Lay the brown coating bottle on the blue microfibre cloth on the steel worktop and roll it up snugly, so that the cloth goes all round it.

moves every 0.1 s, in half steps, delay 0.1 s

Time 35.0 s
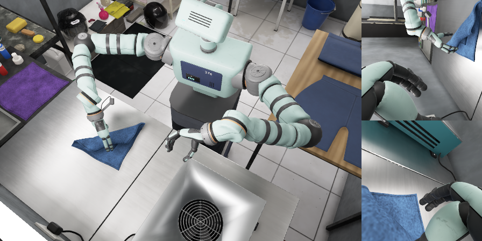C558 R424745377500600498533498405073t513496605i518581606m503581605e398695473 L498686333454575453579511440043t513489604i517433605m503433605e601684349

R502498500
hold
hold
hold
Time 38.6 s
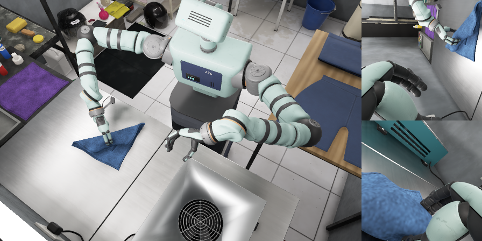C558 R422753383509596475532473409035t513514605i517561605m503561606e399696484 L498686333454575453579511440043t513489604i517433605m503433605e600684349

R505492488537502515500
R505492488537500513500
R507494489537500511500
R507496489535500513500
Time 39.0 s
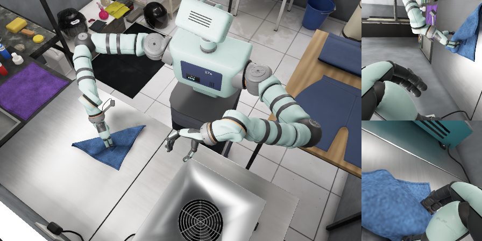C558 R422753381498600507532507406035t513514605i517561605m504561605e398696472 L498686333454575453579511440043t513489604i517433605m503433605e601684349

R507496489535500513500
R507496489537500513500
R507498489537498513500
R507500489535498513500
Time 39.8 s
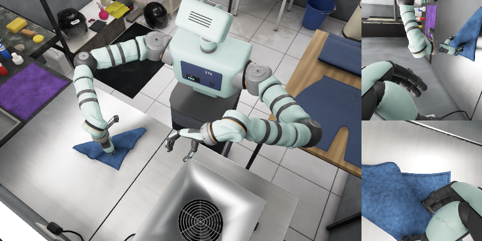C558 R424753377481579558526561425035t513514605i517560605m504561605e405694440 L498686333454575453579511440043t513489604i517433605m503433605e601684349

R505504490535500513500
R505504492533500513500m500491498
R504500496t501518496i500489497m500494498
R502496498496500500500t500508499i500498500m500500499
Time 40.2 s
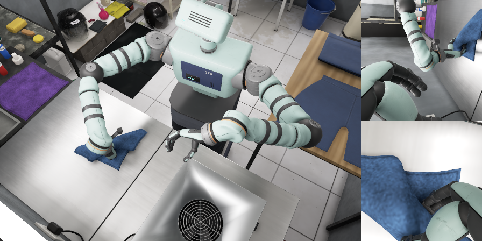C558 R425753375475561575520579442035t513514605i517560605m504561605e414693425 L498686333454575453579511440043t513489604i517433605m503433605e601684349

R502492500479500492500t500501500i500503500m500504500
R502490498469498489500i500504500
R505488490463500487500t500498500i500506500m500506500
R508490481463500487500t500499500m500503500
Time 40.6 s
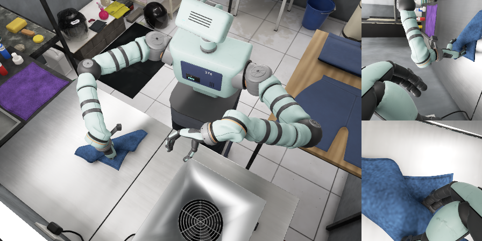C558 R425752373478573564524568431039t513513605i517564605m504565605e411694429 L498686333454575453579511440043t513489604i517433605m503433605e601684349

R511492471463500489500t500495500i500505500m500505500
R513490465465500489500t500497500i500501500m500501500
R513488463467500487500t500494500i500504500m500505500
R515490463469500489500t500498500i500502500m500502500
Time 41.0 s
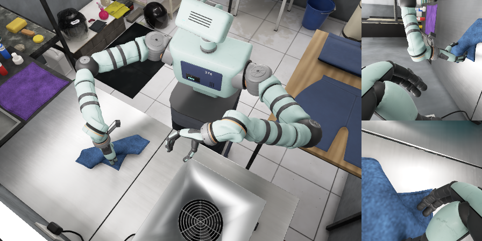C558 R428751365485590542529544415048t512509605i517569605m504569605e407696436 L498686333454575453579511440043t513489604i517433605m503433605e601684349

R513490465471500491500t500495500i500506500m500506500
R513488469475500492500t500497500i500503500m500503500
R510478481479500492500t500495500i500505500m500506500
R505468494483500492500m500503500
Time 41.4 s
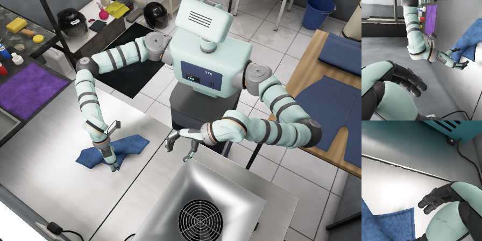C558 R431749357492597523532524408057t512505605i517574606m504574605e405700438 L498686333454575453579511440043t513489604i517433605m503433605e601684349

R495470516477500492500t500492500i500508500m500508500
R488480539469500489500t500491500i500508500m500508500e473502578
R478490568467500487500
R472498584469500489500
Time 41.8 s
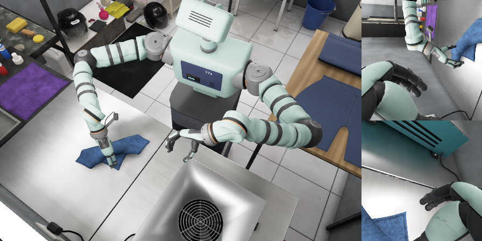C558 R429744361499600503532503405076t512495605i518583606m503583606e401700449 L498686333453575453579511440043t513489604i517433605m503433605e601684349

R483502557480500494500
R494500520494500497500
hold
hold
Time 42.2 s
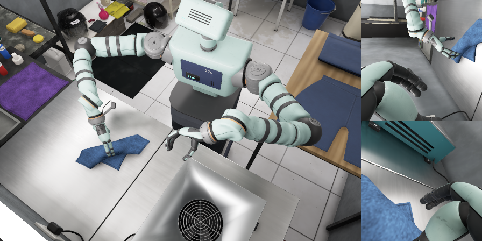C558 R426745371503600491532491406078t512494604i518584606m503584605e398699466 L498686334454575453579511440043t513489604i517433605m503433605e601684349

hold
hold
R499496516
R496502526498500498500t500503500i500498500m500498500
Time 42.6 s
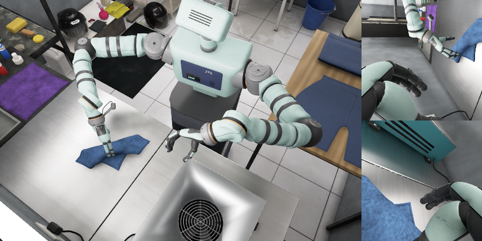C558 R426745371503600491532491406078t512494604i518584606m503584605e398699466 L498686333454575453579511440043t513489604i517433605m503433605e601684349

R494518520484500495500t500504501m500499500
R497532510471500489500t500509502i500495501m500497500
R499536508465500487500t500503500i500497500m500496500
R501530506465500489500t500502500i500499500m500499500
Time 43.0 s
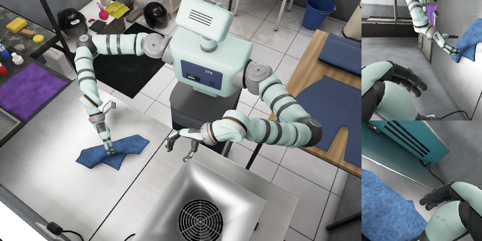C558 R425750373509597477531476408069t513500606i518581606m503582605e398701474 L498686333454575453579511440043t513489604i517433605m503433605e601684349

R500516504478500494500t500508500i500495500m500497500
R502502502492500497500t500499499i500499499m500498500
Rt500501500i500499500
Rt500509500i500494501m500494500
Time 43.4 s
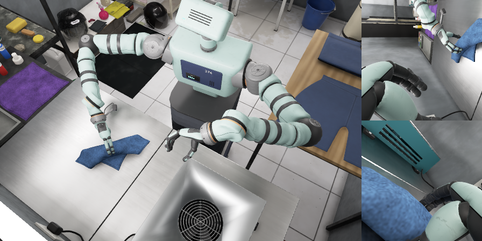C558 R425753374513593464530462412062t513504606i517577606m504579605e398705479 L498686333454575453579511440043t513489604i517433605m503433605e601684349

Rt501519499i500487500m500491499
hold
Rt501514497i500489498m500493499
R502498500502500502500t501516496i500485498m500489499
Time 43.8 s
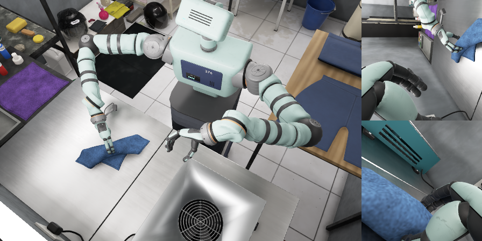C558 R425753373513593464530462412043t513515605i518569606m504571605e398705479 L498686333454575453579511440043t513489604i517433605m503433605e601684349

R504496496516500505500t501517495i500484497m500488499
R505494490529500511500t501516496i500485498m500489499
R505492488535500513500t501517496m500490499
R507492489537500513500t501518495i499486497
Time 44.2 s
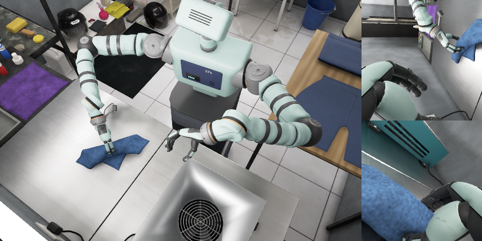C558 R425753372508597478532477408035t513517604i518564605m504564605e398704475 L498686333454575453579511440043t513489604i517433605m503433605e601684349

R507492489537500511500t501520495i499486497m500490498
R507492489537500513500
R507494489537500513500i500486497
R507496489535500513500t501522494
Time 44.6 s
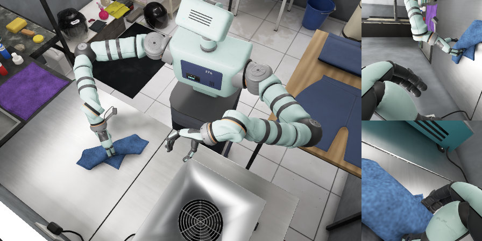C558 R426752370498600507533507406034t513516605i517562605m503562605e399702461 L498686333454575453579511440043t513489604i517433605m503433605e601684349

R507496489535500513500i500486497m500491498
R507496489537500513500
R507496489537500513500
R505498488535500513500
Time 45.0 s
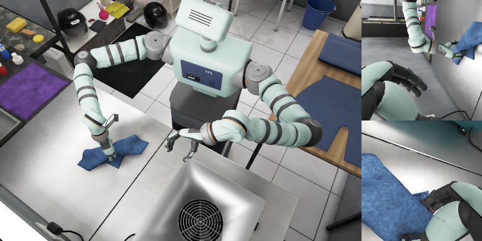C558 R427752368489593534530536412034t513516605i518562605m503562605e402699446 L498686333454575453579511440043t513489604i517433605m503433605e601684349

R505500490535500513500
R507500491535500513500
R507500491537498513500
R505502490537498513500
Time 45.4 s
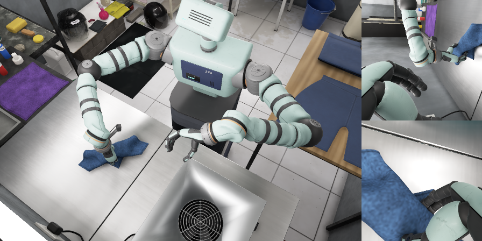C558 R428753366481579558526561425034t513516605i518562605m503562605e410696431 L498686333454575453579511440043t513489604i517433605m503433605e601684349

R505502490535500513500
R505502492531500513500
R504500496t501517497i500489498m501493499
R502496498498500500500t500507499i500497500m500498500
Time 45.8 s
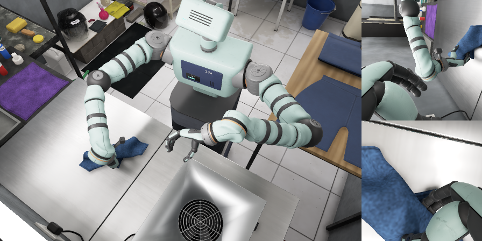C558 R428753365475562575520579442034t513516605i518562605m503562605e421696417 L498686333454575453579511440043t513489604i517433605m503433605e601684349

R500492500480500494500t499499500i500502500m500502500
R502488498467500489500
R505488490463500487500t499496500i500505500m500504500
R508490481463500487500t500498500i500502500m500502500
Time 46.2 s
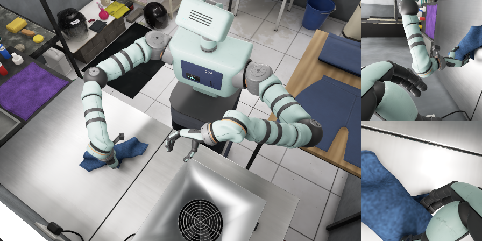C558 R429752363478574564524568430039t513514605i518565605m503565606e418695421 L498686333454575453579511440043t513489604i517433605m503433605e601684349

R510490473465500487500t500494499i500506499m500505499
R513490467465500489500t500497500i500502500m500502500
R513490463467500489500t500493499i500505500m500505500
R513490463469500489500t500495500i500502500m500502500
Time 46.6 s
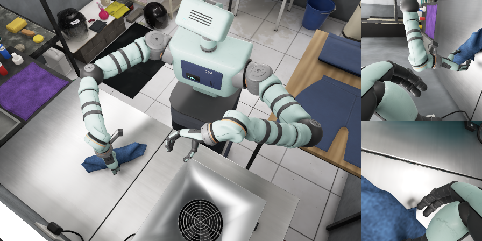C558 R431751356485588545529547417048t512509604i518570605m503569605e412698427 L498686333454575453579511440043t513489604i517433605m503433605e601684349

R513490465471500489500t500492500i500505500m500506500
R513488469473500492500t500495500i500503500m500503500
R510478481479500492500i500505500m500506500
R503468494482500494500t501500500
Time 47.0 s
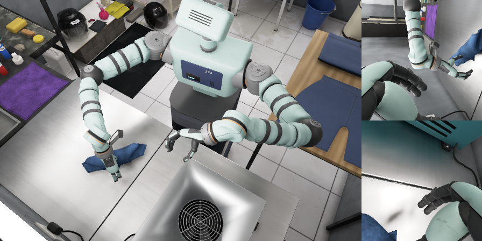C558 R435749347492597523532524408061t512500604i518574605m503574605e411701429 L498686333454575453579511440043t513489604i517433605m503433605e601684349

R495472516477500492500t500499500i500505500m500505500
R488480539471500489500e459506575
R478490568467500487500
R472498584469500487500
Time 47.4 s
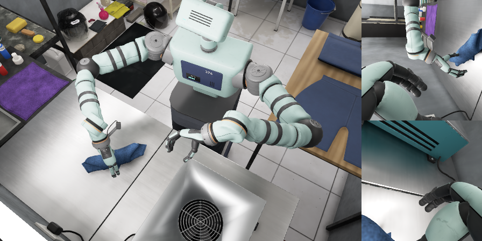C558 R434745349497600507533507406067t513500604i518579605m503579605e405701439 L498686333453575453579511440043t513489604i517433605m503433605e601684349

R483498559481500492500
hold
R502500500
R502500498
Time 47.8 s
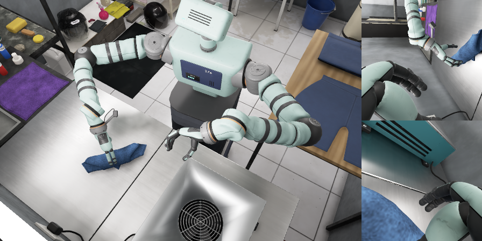C558 R430744360503600491533491406068t512499604i518580605m503580605e400703456 L498686334454575453579511440043t513489604i517433605m503433605e601684349

R502496502500500500500t500498500i500502500m500502500
R500486504t500492500i500507500m500508500
R499474506t500491499i500509499m500509500
R497456512
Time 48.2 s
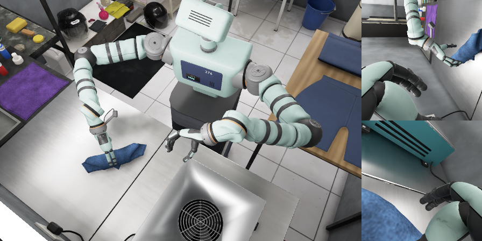C558 R430743360503600491532491406079t512494604i518586605m503585606e399702456 L498686333454575453579511440043t513489604i517433605m503433605e601684349

R494440520498500500500
R489430533496500500500
R486426547494500497500
R485430557492500495500
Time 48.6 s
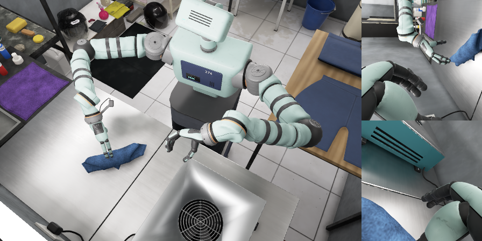C558 R428730366503599489532489406081t512490603i518589604m503589606e399697461 L498686333454575453579511440043t513489604i517433605m503433605e601684349

R483440559492500497500
R486456547494500497500
R491472529
R497486514
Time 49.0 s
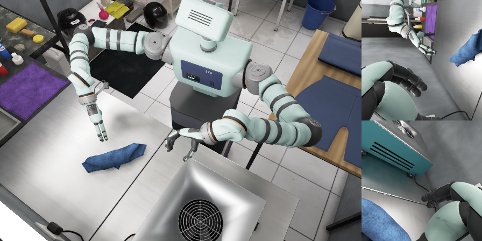C558 R424719376505599484532483407081t512490603i518589604m503589606e399689475 L498686333454575453579511440043t513489604i517433605m503433605e601684349

R500496504500500500500
hold
R502496502
hold
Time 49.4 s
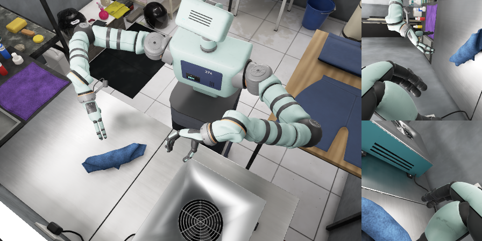C558 R424719377506599484532483407081t512490603i518589604m503589606e399689477 L498686333454575453579511440043t513489604i517433605m503433605e601684349

hold
hold
hold
hold
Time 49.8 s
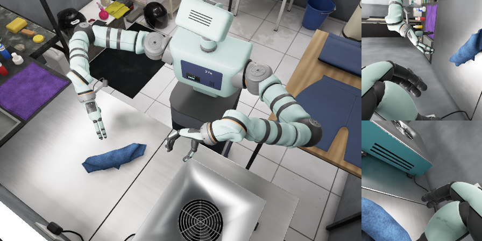C558 R424718377506599484532483407081t512490603i518589604m503589606e399688477 L498686333454575453579511440043t513489604i517433605m503433605e601684349

hold
hold
hold
hold
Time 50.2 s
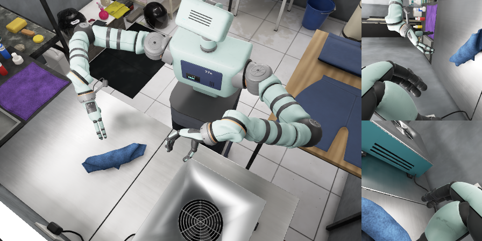C558 R424718377506599484532483407081t512490603i518589604m503589606e399689477 L498686333454575453579511440043t513489604i517433605m503433605e601684349

done
